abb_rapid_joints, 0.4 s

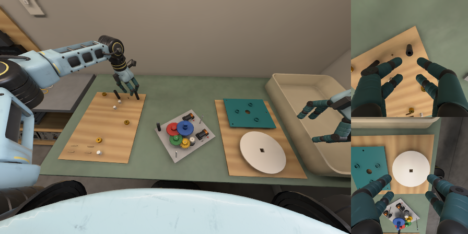R joints 127 102 -102 126 -81 115 26, 311 -414 1039, 0 0 -100, -100 0 0, 64, tips 19 -40 131, 19 40 131, -19 40 131, -19 -40 131. L joints 97 39 -107 69 -80 80 -89, 578 265 904, 0 0 -100, -46 -89 1, 26, tips 19 21 131, 19 -21 131, -19 -21 131, -19 21 131. Torso joints 663. Base. Camera 123 2 1351, 55 2 -84, 4 -100 0
T_ROB_R: MoveAbsJ [127.3,101.9,-101.5,125.5,-81.0,114.7,26.3], vmax, fine, tool0;
T_ROB_R: g_MoveTo 63.8;
T_ROB_R: Set_thumb [18.6,-40.2,131.4];
T_ROB_R: Set_index [18.6,39.7,130.9];
T_ROB_R: Set_middle [-18.6,39.7,130.9];
T_ROB_R: Set_ring [-18.6,-39.8,131.0];
T_ROB_L: MoveAbsJ [97.3,38.7,-107.3,69.0,-79.7,80.1,-88.5], vmax, fine, tool0;
T_ROB_L: g_MoveTo 26.0;
T_ROB_L: Set_thumb [18.6,21.1,131.4];
T_ROB_L: Set_index [18.6,-21.1,131.4];
T_ROB_L: Set_middle [-18.6,-21.1,131.0];
T_ROB_L: Set_ring [-18.6,20.9,131.2];
Set_torso [663.5];
Set_base [0.0,0.0,0.0];

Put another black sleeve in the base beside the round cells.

T_ROB_R: MoveAbsJ [127.3,101.9,-101.5,125.5,-81.0,114.6,26.3], vmax, fine, tool0;
T_ROB_R: g_MoveTo 64.3;
T_ROB_R: Set_thumb [18.6,-40.0,130.5];
T_ROB_R: Set_index [18.6,40.1,130.7];
T_ROB_R: Set_middle [-18.6,40.1,130.7];
T_ROB_R: Set_ring [-18.6,-40.2,130.7];
T_ROB_L: MoveAbsJ [95.5,36.9,-107.5,66.5,-80.0,78.7,-89.3], vmax, fine, tool0;
T_ROB_L: g_MoveTo 26.1;
T_ROB_L: Set_index [18.6,-21.2,131.3];
T_ROB_L: Set_middle [-18.6,-21.2,131.0];
T_ROB_L: Set_ring [-18.6,21.4,131.2];
Set_base [0.0,0.2,0.0];
